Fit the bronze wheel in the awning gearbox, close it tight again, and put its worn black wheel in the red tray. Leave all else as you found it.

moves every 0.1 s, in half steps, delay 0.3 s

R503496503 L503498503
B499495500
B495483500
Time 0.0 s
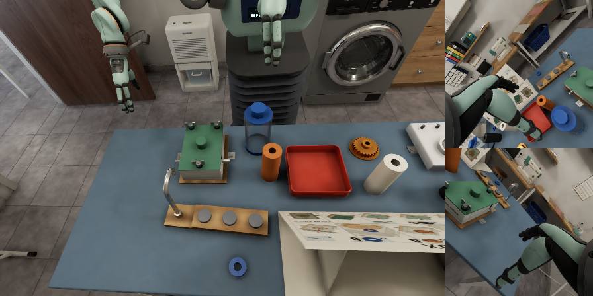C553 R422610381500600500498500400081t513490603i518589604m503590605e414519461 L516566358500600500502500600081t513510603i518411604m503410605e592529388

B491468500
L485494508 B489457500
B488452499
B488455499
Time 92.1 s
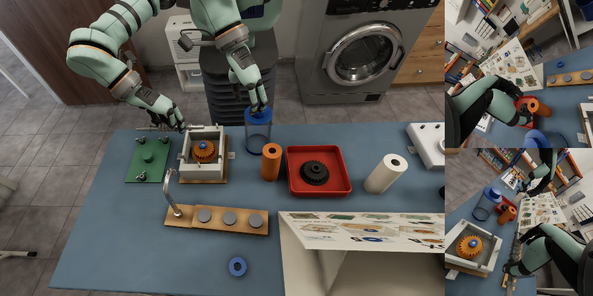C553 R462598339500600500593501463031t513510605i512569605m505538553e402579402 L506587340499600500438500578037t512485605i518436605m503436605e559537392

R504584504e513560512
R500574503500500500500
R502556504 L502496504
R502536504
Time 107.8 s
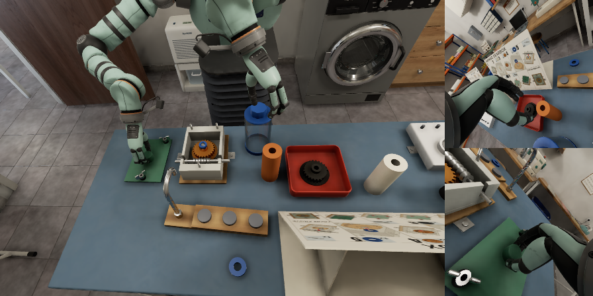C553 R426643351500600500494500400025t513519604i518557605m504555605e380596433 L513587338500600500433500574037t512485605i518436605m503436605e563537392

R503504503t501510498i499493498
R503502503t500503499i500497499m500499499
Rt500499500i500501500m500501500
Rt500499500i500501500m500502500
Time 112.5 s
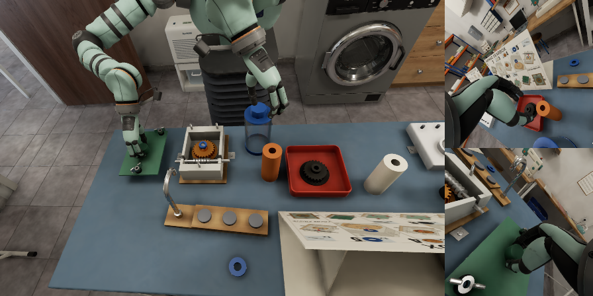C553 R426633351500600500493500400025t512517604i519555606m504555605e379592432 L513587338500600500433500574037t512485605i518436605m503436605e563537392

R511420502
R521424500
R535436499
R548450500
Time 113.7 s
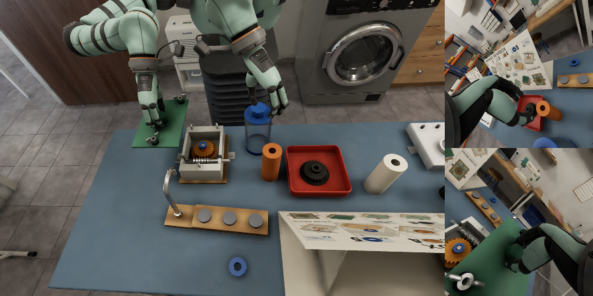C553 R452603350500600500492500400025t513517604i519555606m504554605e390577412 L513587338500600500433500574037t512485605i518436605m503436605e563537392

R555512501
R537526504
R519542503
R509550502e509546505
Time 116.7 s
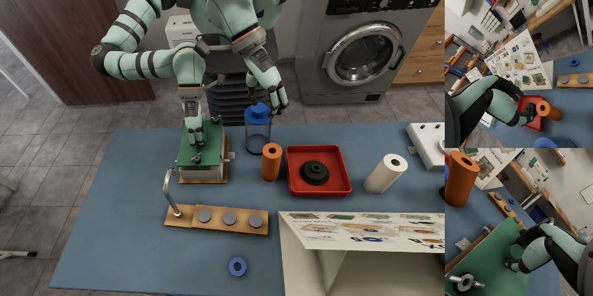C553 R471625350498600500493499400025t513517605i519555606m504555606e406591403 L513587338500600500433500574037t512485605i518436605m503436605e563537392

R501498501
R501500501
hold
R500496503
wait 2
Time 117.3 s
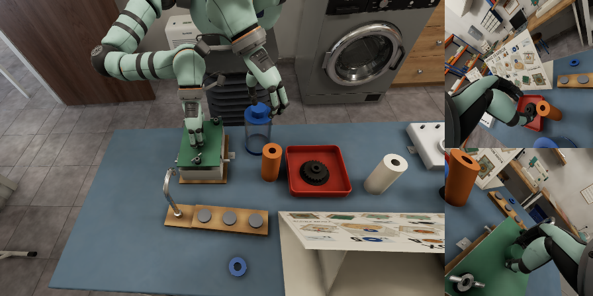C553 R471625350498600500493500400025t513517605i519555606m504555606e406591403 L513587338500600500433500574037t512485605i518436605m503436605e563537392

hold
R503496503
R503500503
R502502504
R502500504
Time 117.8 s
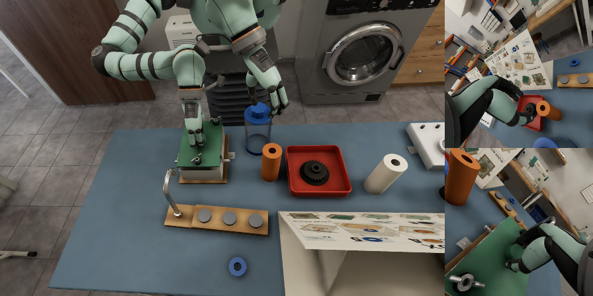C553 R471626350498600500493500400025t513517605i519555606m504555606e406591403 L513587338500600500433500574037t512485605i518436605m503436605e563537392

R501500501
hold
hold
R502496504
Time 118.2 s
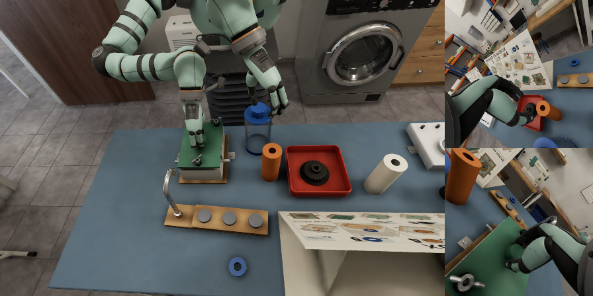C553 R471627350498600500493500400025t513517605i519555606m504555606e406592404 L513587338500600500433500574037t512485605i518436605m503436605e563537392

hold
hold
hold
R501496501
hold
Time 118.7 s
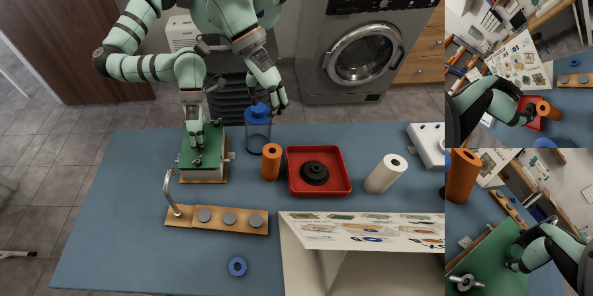C553 R471628350498600500493500400025t513517605i519555606m504555606e406592404 L513587338500600500433500574037t512485605i518436605m503436605e563537392

hold
hold
R500500503
R500504503
R501506501
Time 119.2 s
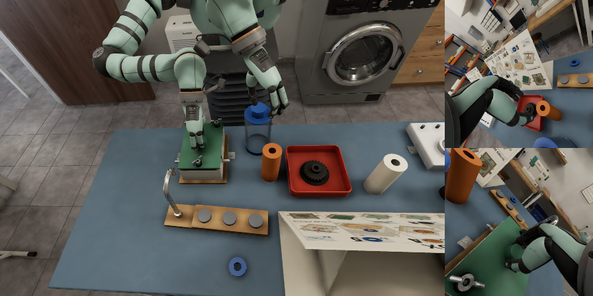C553 R471628350498600500493500400025t513517605i519555606m504555606e406592404 L513587338500600500433500574037t512485605i518436605m503436605e563537392

R503506503t501512498i498490498m500497499
R502502504t500504499i499497499m500499499
Rt500499500i500501500m500501500
Rt500499500i501501500m500501500
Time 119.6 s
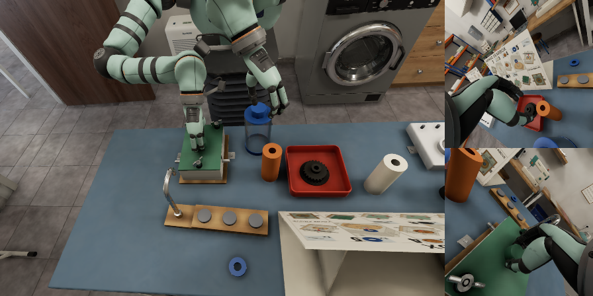C553 R471630350498600500493500400025t513517605i519555606m504555606e406593404 L513587338500600500433500574037t512485605i518436605m503436605e563537392

Rt500498500i501502500m500502500
Rt500498500i500502500m500503500
Rt500495500i500507500m500507500
Rt500495500i499512499m500509500
Rt500498500i499512499
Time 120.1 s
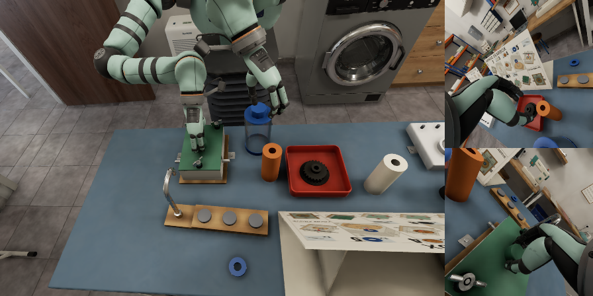C553 R471630350498600500493500400030t512515605i519557606m504557606e406594404 L513587338500600500433500574037t512485605i518436605m503436605e563537392

Rt500501500i498509499
Ri499501500
Ri500497501
hold
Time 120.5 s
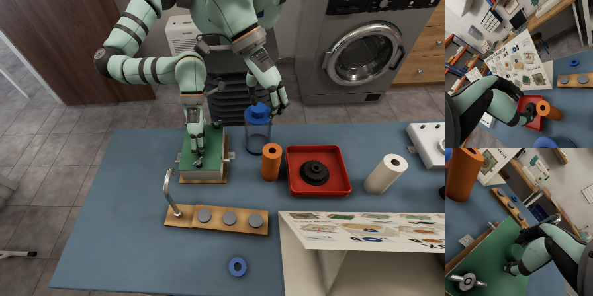C553 R471630350498600500493500400043t512511605i518568605m504565605e406594404 L513587338500600500433500574037t512485605i518436605m503436605e563537392

Rt501502500i500497500
Rt501501500
R501494501
R501480501500502500500
R499464504500506500500t500503500i500497500m500497500
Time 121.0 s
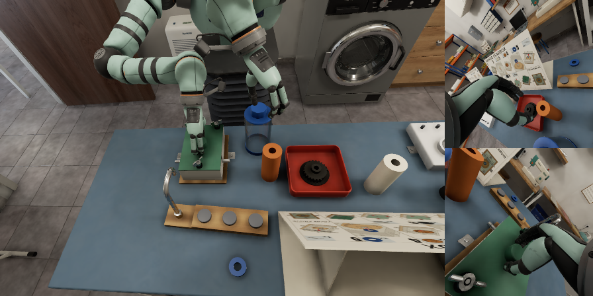C553 R471630350498600500493500400041t513513605i518566606m504566605e406594404 L513587338500600500433500574037t512485605i518436605m503436605e563537392

R487456515500510500500t500505499m500498499
R473456527499512499500t501522495i500486497m500492498
R454460542500512497500t500502500i500499500m500499500
R442466553501514499500t501518495i500488497m500493498
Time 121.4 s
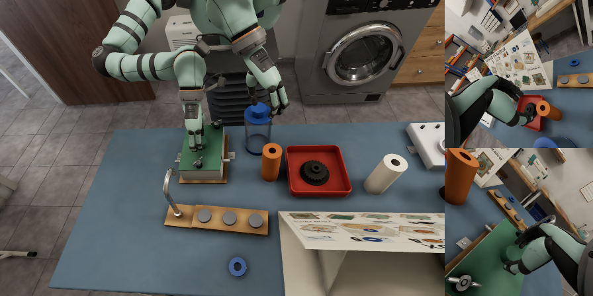C553 R471625350498600500490500401038t513514605i517564605m504565605e406592403 L513587338500600500433500574037t512485605i518436605m503436605e563537392

R450474547503512500500t499492502i500504501m500500501
R466482532501508501500
R484490515
hold
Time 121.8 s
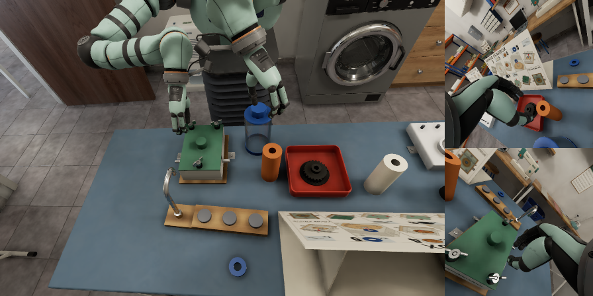C553 R461618359500600499480499402017t514528602i517555604m504559604e397586408 L513587338500600500433500574037t512485605i518436605m503436605e563537392

R502496504m500501500
R502496504
R502498504
R511508512
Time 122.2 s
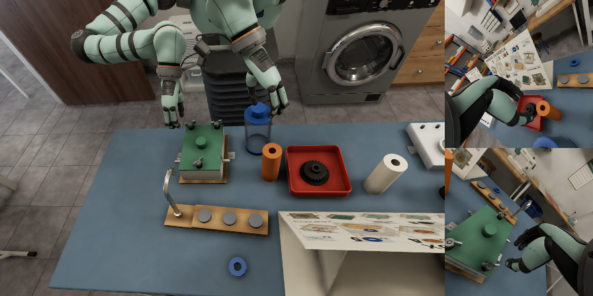C553 R457616362500600500478500402029t512519605i518560605m504560605e393583410 L513587338500600500433500574037t512485605i518436605m503436605e563537392

R520520520
R519530517
R515536513
R508534510
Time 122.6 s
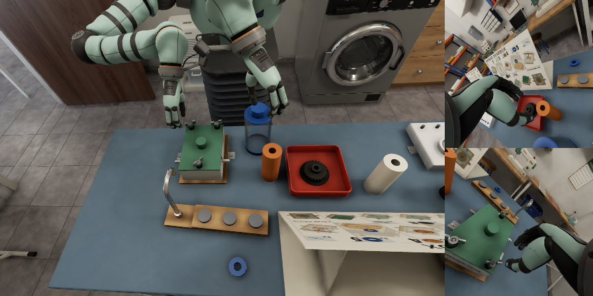C553 R458618364500600500478500402030t512518605i517560605m504561605e393583410 L513587338500600500433500574037t512485605i518436605m503436605e563537392

R504526504
R510514498
R518504495
R525498487
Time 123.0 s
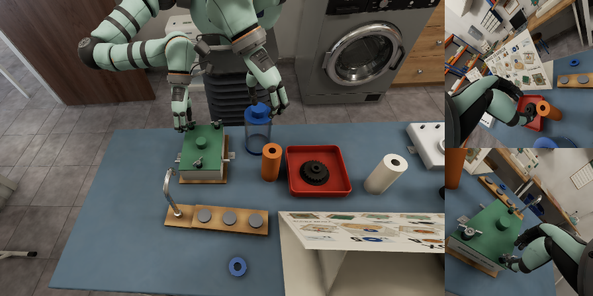C553 R461626366500600500478500402030t512518605i517560605m504561605e395588410 L513587338500600500433500574037t512485605i518436605m503436605e563537392

R524496479
R510496471
R493496466t503504499
R476496476t503506499
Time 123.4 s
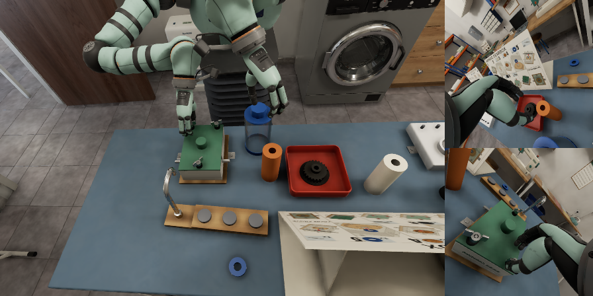C553 R464628363499600500478500402034t510515605i517560605m504561605e398590408 L513587338500600500433500574037t512485605i518436605m503436605e563537392

R465498491
R464498508t500505499
R470496524
R482496535t497502500
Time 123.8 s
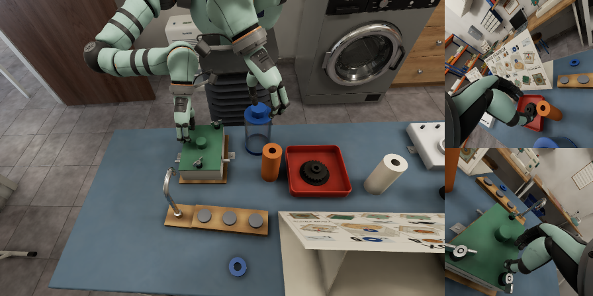C553 R462628357500600500478500402032t515517604i517560605m504561605e398590408 L513587338500600500433500574037t512485605i518436605m503436605e563537392

R498498538t496499500
R516498536t495497501
R531498528t496495501
R539498511t498493501
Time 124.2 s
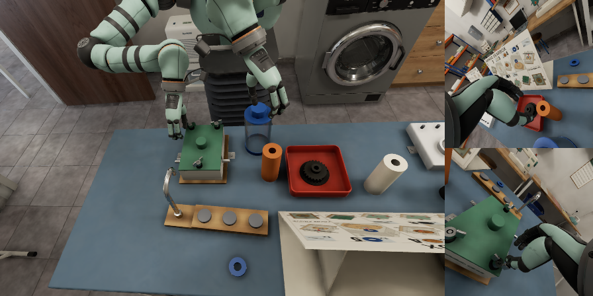C553 R457627362500600500478500402025t516523603i517560605m504561605e393589413 L513587338500600500433500574037t512485605i518436605m503436605e563537392

R541498494t500493501
R531498477t502494501
R518496468t504497501
R501496466t506501500
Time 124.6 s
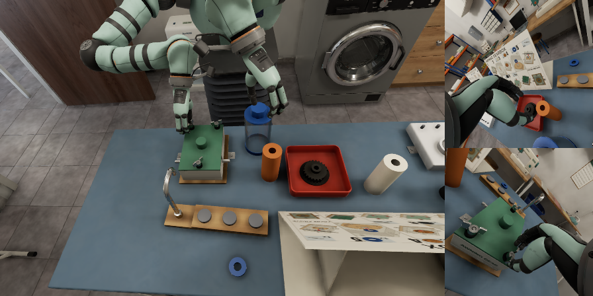C553 R462628366500600500478500402029t508519604i517560605m504561605e395590410 L512587338500600500433500574037t512485605i518436605m503436605e563537392

R484496470t506504500
R471496482t505507500
R463496496t502508499
R465498515t500509499
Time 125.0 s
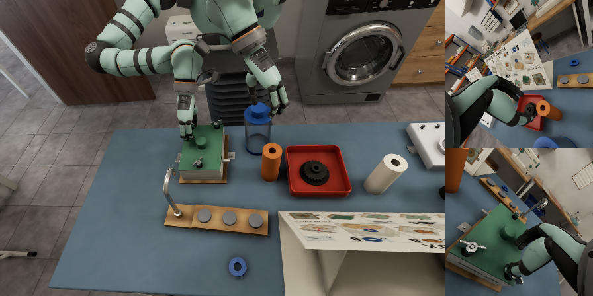C553 R464628359500600500478500402038t512511605i517560605m504561605e400591407 L513587338500600500433500574037t512485605i518436605m503436605e563537392

R473498530t497507499
R489498539t495504500
R506498541t494500500
R524498533t495496500
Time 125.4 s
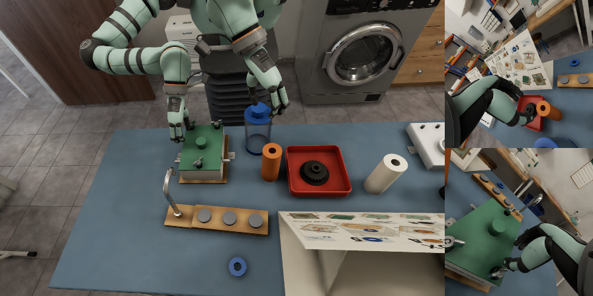C553 R458628359500600500478500402029t518519604i517560605m504561605e395590411 L513587338500600500433500574037t512485605i518436605m503436605e563537392

R535498521t496494501
R538498502t499492501
R537498485t501493501
R524496473t504495501
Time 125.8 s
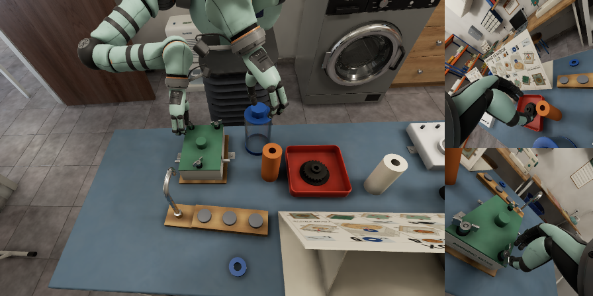C553 R459628366500600500478500402025t511524603i517560605m504561605e393589412 L512587338500600500433500574037t512485605i518436605m503436605e563537392

R507496468t506498501
R494496473t507502500
R489496482t506506500
Rt504508499
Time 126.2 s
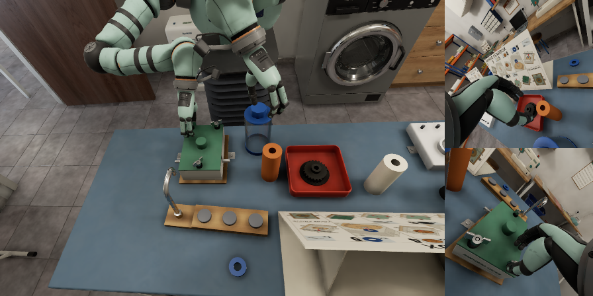C553 R465628362500600501478500402036t508512605i517560605m504561605e399591408 L513587338500600500433500574037t512485605i518436605m503436605e563537392

Rt502509499
Rt500509499
Rt499509499
hold
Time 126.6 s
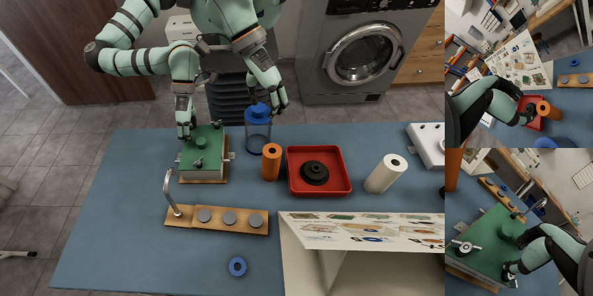C553 R463628359500600500478500402035t516513605i517560605m504561605e399591408 L513587338500600500433500574037t512485605i518436605m503436605e563537392

Rt498506499
Rt497504500
R499498501t496503500
R490498499t496502500
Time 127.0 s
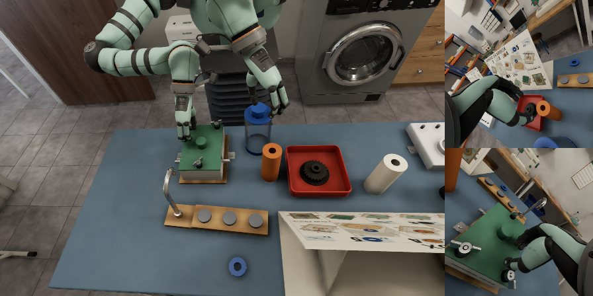C553 R463628359500600500478500402029t516520604i517560605m504561605e399591408 L513587338500600500433500574037t512485605i518436605m503436605e563537392

R483496498t496501500
R475496501t496500500
R469498507t496499500
R476498524t495499500
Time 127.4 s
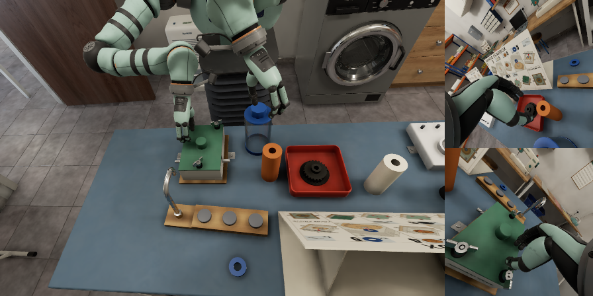C553 R462628358500600500478500402028t514521604i517560605m504561605e398590408 L513587338500600500433500574037t512485605i518436605m503436605e563537392

R488498537t496497500
R509498538t496496500
R526496531t498495500
R536496516t500494500
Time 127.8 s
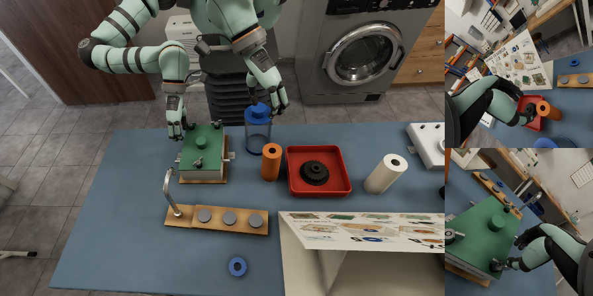C553 R457628361500600500478500402026t512522604i517560605m504561605e393589412 L513587338500600500433500574037t512485605i518436605m503436605e563537392

R540496498t502495500
R532498486t503496500
R520496478t505497500
R510496477t507500501
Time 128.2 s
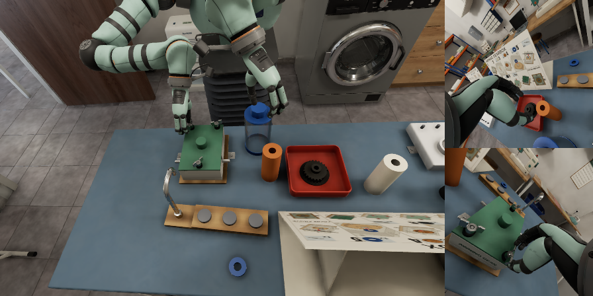C553 R461628366500600500478500402030t508518604i517560605m504561605e394590411 L512587338500600500433500574037t512485605i518436605m503436605e563537392

R500496479t508503501
R495496482t507506500
R491496486t506510500
R492496490t505512499
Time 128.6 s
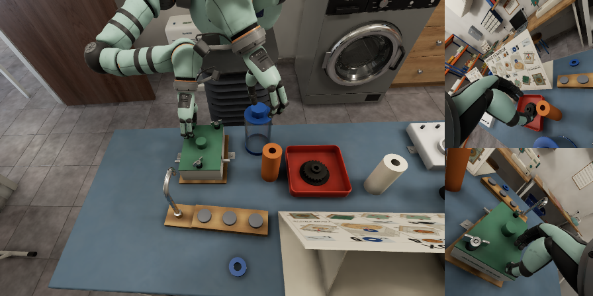C553 R465628362500600500478500402039t509510604i517560605m504561605e399591408 L513587338500600500433500574037t512485605i518436605m503436605e563537392

Rt503515499
Rt502517499
Rt501519498
Rt500519498
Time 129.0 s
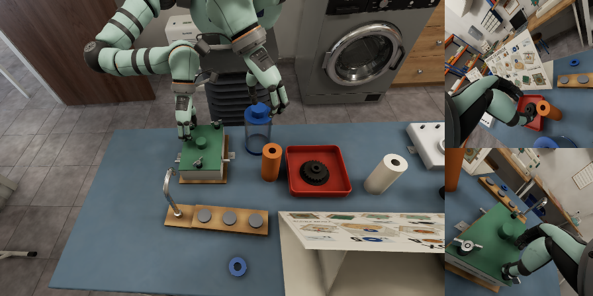C553 R463628360500600500478500402041t515508605i517560605m504561605e399591408 L513587338500600500433500574037t512485605i518436605m503436605e563537392

Rt499519497
Rt499519497
Rt498518497
hold
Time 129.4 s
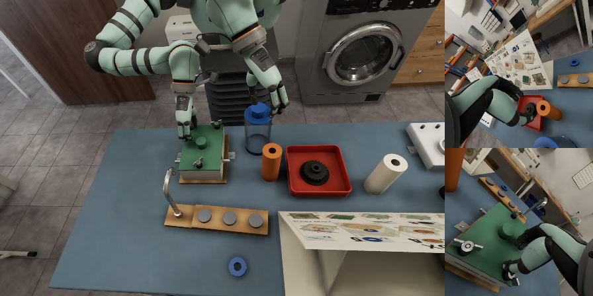C553 R464628360500600500478500402035t516513605i517560605m504561605e399591408 L513587338500600500433500574037t512485605i518436605m503436605e563537392

Rt496515496
R499494501t494507498
R505486510t497494501
R511476512t499488502
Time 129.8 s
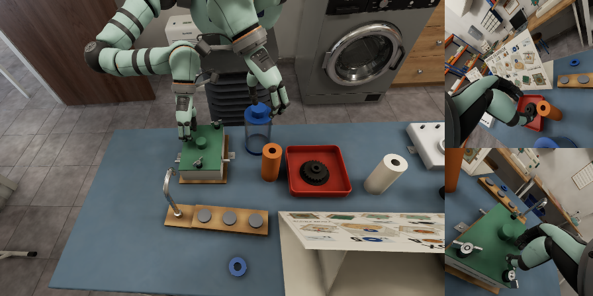C553 R464628359500600500478500402020t516528603i517560605m504561605e399591408 L513587338500600500433500574037t512485605i518436605m503436605e563537392

R516464506500496500500t500487502e508492491
R521462500500490500500t500487502
R539474495500480500500t500493501
R556490491500470500500t500498501
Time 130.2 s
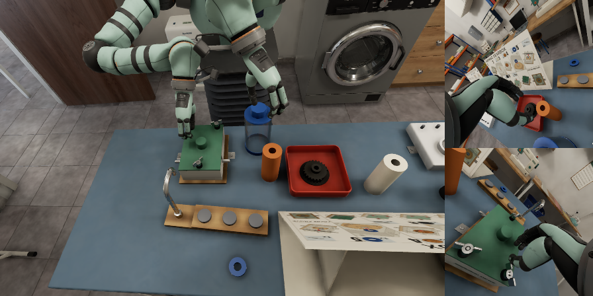C553 R465625360500600500478500402023t512526603i517560605m504561605e399589407 L513587338500600500433500574037t512485605i518436605m503436605e563537392

R562496491500466500500
R559500491499468499500
R548510495499476499500
R532520497500484500500
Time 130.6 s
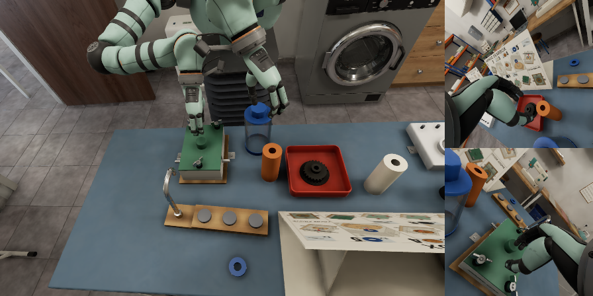C553 R474621358500600500496500400032t512517604i517560605m504561605e404589404 L513587338500600500433500574037t512485605i518436605m503436605e563537392

R516526501500492500500
R502524504
R490512508
R484502512
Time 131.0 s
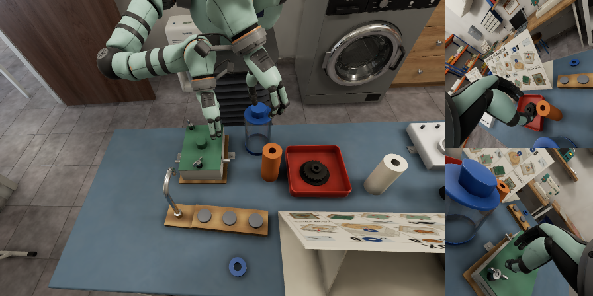C553 R483624357499600500512501401031t512517605i517560605m504561605e410592402 L513587338500600500433500574037t512485605i518436605m503436605e563537392

R478498521
R482496526t500499500
R496498534
R516498536t499495500
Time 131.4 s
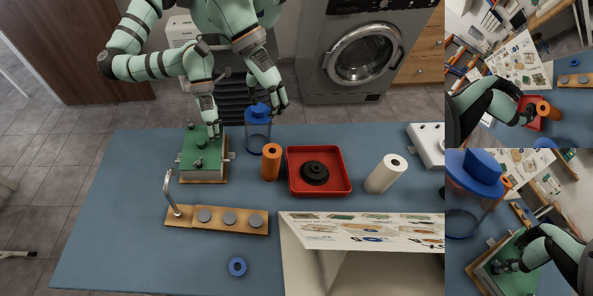C553 R481627358500600500512500401029t514520605i517560605m504561605e408595404 L513587338500600500433500574037t512485605i518436605m503436605e563537392

R531498525
R539496511t501495500
R538496491t502496500
R530496476t504498500
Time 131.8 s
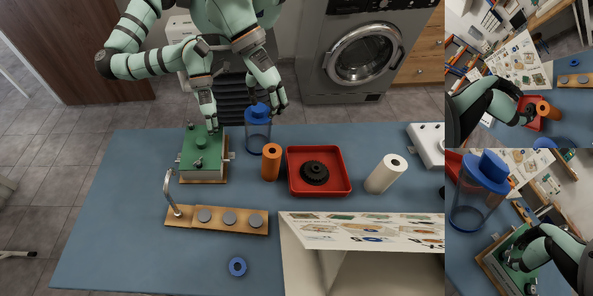C553 R481627365500600500512500401029t511519604i517560605m504561605e406595405 L512587338500600500433500574037t512485605i518436605m503436605e563537392

R514498467
R498496466t504504500
R480496471499500499500t503506500
R468498482t501507500
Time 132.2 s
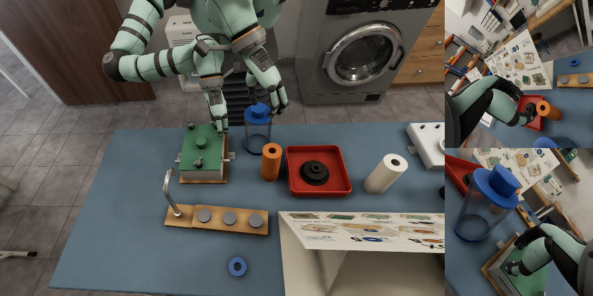C553 R487627362499600501512501401037t511512604i517560605m504561605e412595402 L513587338500600500433500574037t512485605i518436605m503436605e563537392

R463498499t499508500
R465496515
R476498530t496504499
R491498540t495501499
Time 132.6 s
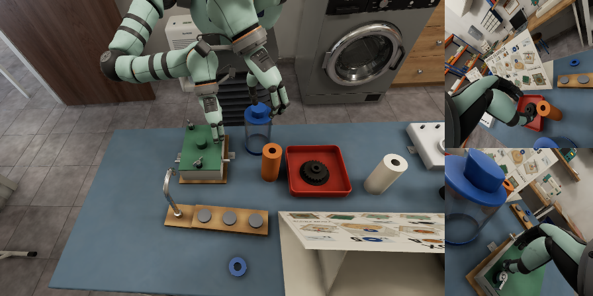C553 R482627356500600500512500401032t517517605i517560605m504561605e409595403 L513587338500600500433500574037t512485605i518436605m503436605e563537392

R508498539t494498500
R524500533t495494501
R536498519t498492501
R540498504t501492501
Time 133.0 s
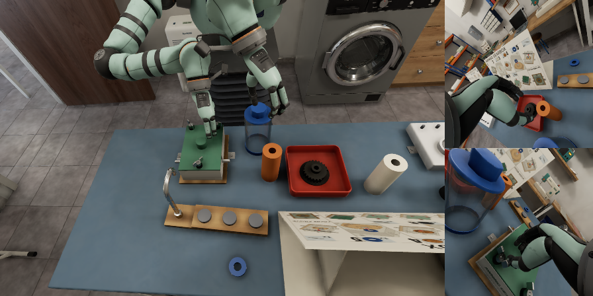C553 R479627362500600500512500401023t514525603i517560605m504561605e405595405 L513587338500600500433500574037t512485605i518436605m503436605e563537392

R536498484t504494501
R525496472t506497501
R508496464t508501501
R491496465t507505500
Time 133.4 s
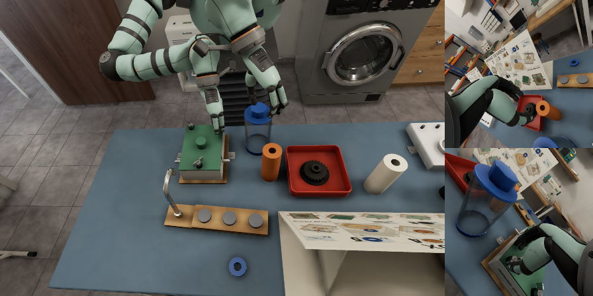C553 R485628364500600500513500401033t506516604i517560605m504561605e409596403 L512587338500600500433500574037t512485605i518436605m503436605e563537392

R475496477t504508500
R464498492t501509499
R464498508t499508499
R471498523t496506499
